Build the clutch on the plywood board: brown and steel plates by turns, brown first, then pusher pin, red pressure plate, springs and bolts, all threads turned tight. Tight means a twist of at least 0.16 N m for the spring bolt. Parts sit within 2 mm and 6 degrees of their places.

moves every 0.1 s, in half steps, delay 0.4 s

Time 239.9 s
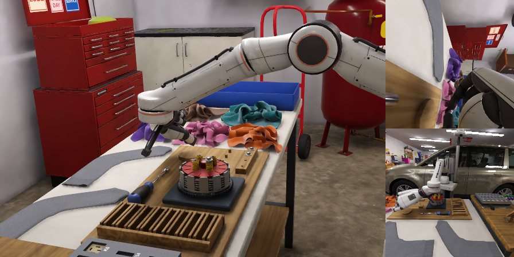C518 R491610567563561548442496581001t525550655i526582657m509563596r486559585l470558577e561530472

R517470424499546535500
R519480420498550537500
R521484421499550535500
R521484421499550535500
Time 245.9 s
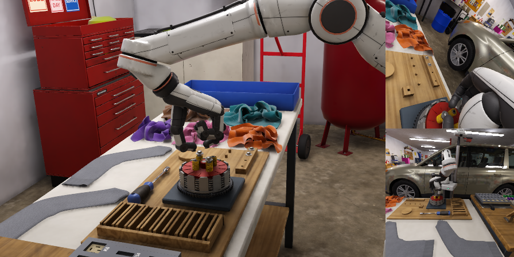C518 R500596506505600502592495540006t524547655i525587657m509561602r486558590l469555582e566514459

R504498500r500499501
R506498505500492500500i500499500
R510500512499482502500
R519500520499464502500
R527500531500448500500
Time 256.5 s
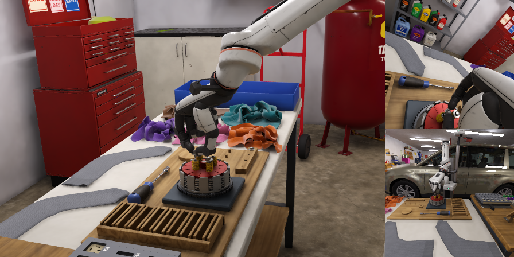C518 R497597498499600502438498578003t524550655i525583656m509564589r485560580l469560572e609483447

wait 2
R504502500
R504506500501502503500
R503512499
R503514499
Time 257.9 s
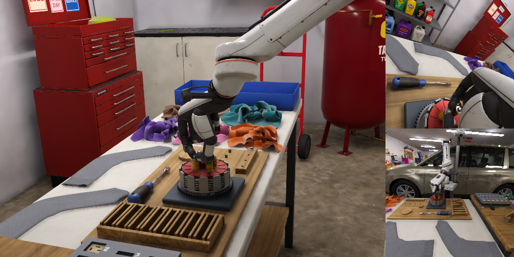C518 R497600498498600503454497589003t524550654i525583657m509564589r485560579l469560572e605484447

hold
Rt501505498i501495497
Rt500502499i500498499
Rt500499500i500501500
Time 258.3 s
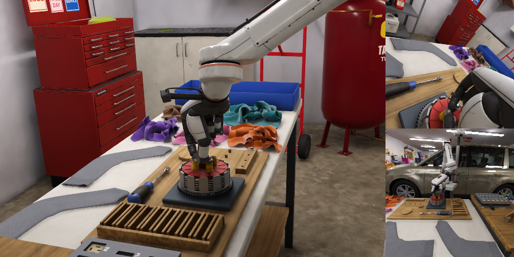C518 R497600498499600503475496597003t524550655i525583657m509564589r486562580l469560572e599486446

R502500501t500498500
Rt500497500i500502500
Ri500503500
Rm500499503r500499502l500499502
Rm500499508r500497505l501498505
R503496499m500499508r500497509l502496506
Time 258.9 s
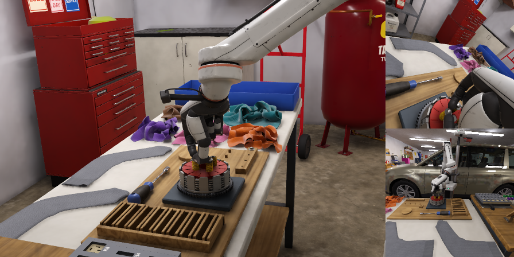C518 R497601498500600503475497597006t524548654i525585656m509564589r486562580l469560572e599486447

R503488499t501500500m500500509r500499506l501499505
R503478499m500499508r500500505l500500505
R502470501m500500503r500500503l500500504
R504470502m500500503r500500503
R504482502r500500503l501500502
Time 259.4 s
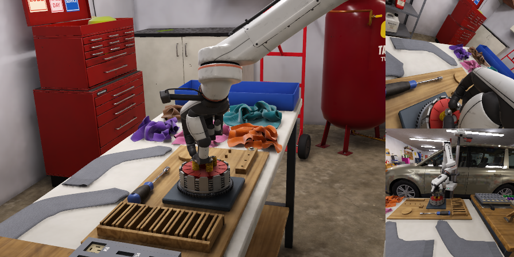C518 R497600498500600503475497597007t524547654i525587656m509562597r486558587l470556578e600486446

R502492501m499500503r500499502l501500502
Rr500499502
Rm500500501r500499501l500499501
R504498502
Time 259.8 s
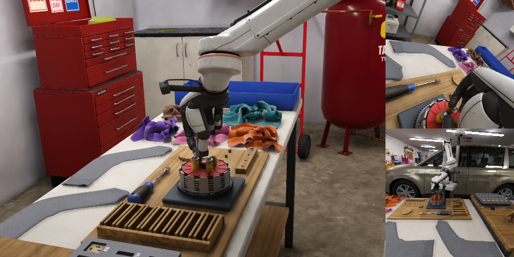C518 R497595498499600503475497597006t524547654i525587656m509562603r486558591l469556582e602485446

R510500512500504500500i500499500
R520500528500508500500
R536502553497512501500
R550504575497516501500
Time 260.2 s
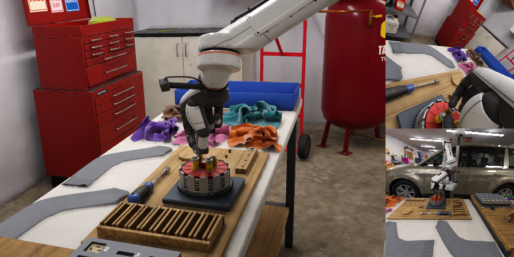C518 R497594498500600503475497597006t524547654i525587656m509562605r486557594l469556584e602485446

R561506590500520500500
R566506599500524500500
R568506602500524500500
R568508602501524498500
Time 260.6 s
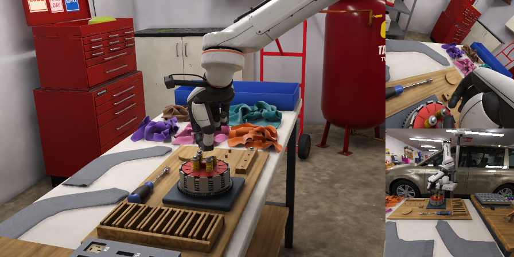C518 R503595506500600502482498598006t524547654i526586657m509562605r486557594l469555584e603485448

R567508604501524498500
R566508601503524499500
R568512602503526499500
R566520599503524499500
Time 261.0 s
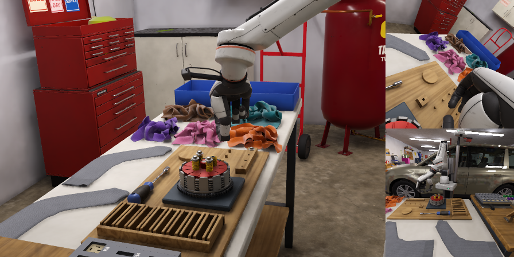C518 R517597528500600501499499600006t524547654i526586657m509562605r486557594l469555584e605485453

R558536591503522499500
R549552573503518499500
R533560547503512499500
R517556524503506499500
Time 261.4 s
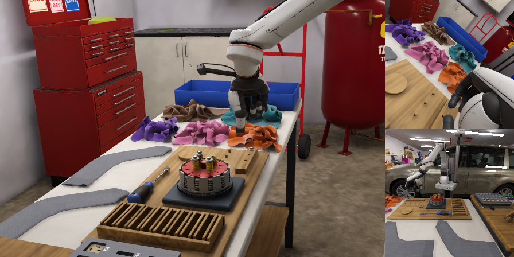C518 R534600553500600500520500598006t524547654i526586657m509562605r486557594l469555584e604487463

R506542510
R502524501
R501510498
hold
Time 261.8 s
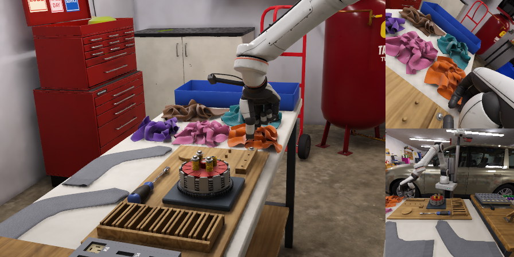C518 R541613564501600500529500596006t524547654i526586657m509562605r486557594l469555584e600492472

hold
hold
hold
R501500498
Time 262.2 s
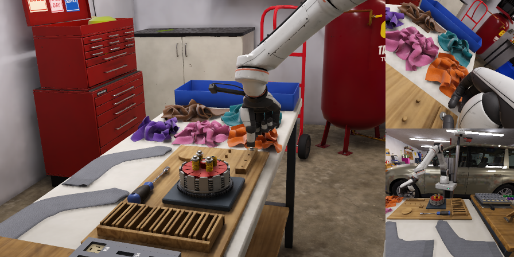C518 R542616564501600501529499596006t524547654i526586657m509562605r486557594l469555584e599493473

hold
R501498498
hold
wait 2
R501502498
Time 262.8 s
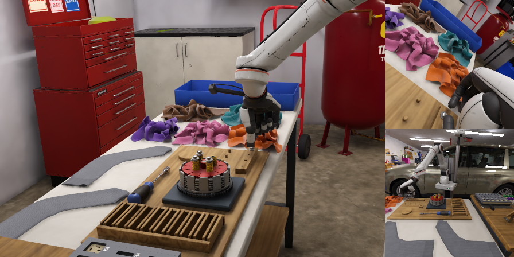C518 R541616564501600501529499596006t524547654i526586657m509562605r486557594l469555584e599493473

R500508500
R500516500
R503520499
R503518499
R500510500
R500504500
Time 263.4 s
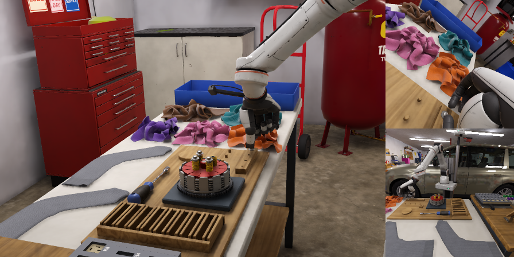C518 R541618564501600501529499596006t524547654i526586657m509562605r486557594l469555584e598494473

hold
hold
Rt500505500i500496500
hold
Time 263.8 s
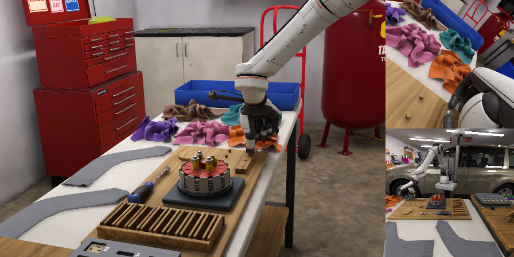C518 R541621564501600501529499596006t524547654i526586656m509562605r486557594l469555584e597495474

Ri500496500
Rt500500499i499500500
R504502497t500502498i500497499m500500498r500500498l501500499
Rt501505497i501495497m500499495r500500496l501501496
Rt501506498i501494498r500500496
Rm500500495r500500496l501501496
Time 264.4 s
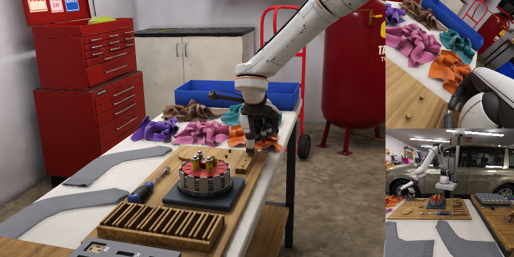C518 R541621564501600501529499596002t524550655i526584656m509562605r486557594l469555584e597495474

Rm500500495r500500496l501501497
Rr500501496l501501497
Rt501507497m500500496r500501496l500501497
Rm500500496r500501496l500501497
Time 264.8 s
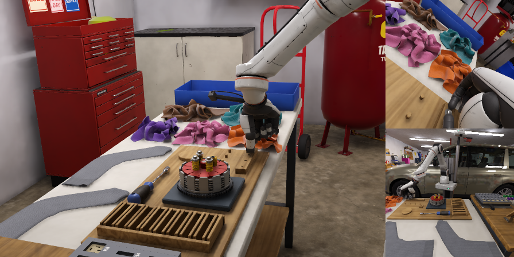C518 R541621564501600501529499596002t524549654i526583656m509561601r486557590l470556581e597495474

R504500497
R504498497m500501496r499501496l500501497
R501494498
R501490498
